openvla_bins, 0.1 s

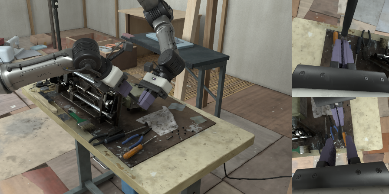R -70 -26 935, 50 48 72, 67 32 -67, 24. L -8 23 1022, -56 82 -16, -67 -32 67, 3. Camera 640, 1 -90 -43

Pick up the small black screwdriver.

130 130 131 128 128 128 66 128 128 128 128 128 128 0
